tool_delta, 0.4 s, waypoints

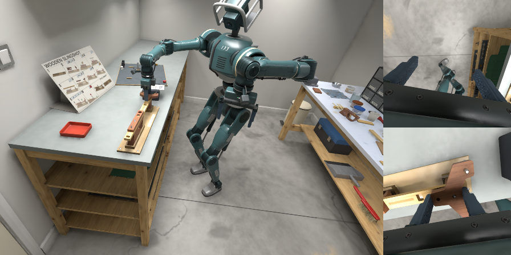R -198 575 1073, 0 100 0, 8 0 100, 56. L 212 422 661, 1 100 0, -94 1 34, 110. Base. Camera 690, 6 58 81, 99 -10 0

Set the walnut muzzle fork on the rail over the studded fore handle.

R498500503500500500489 L500500500 B500500500
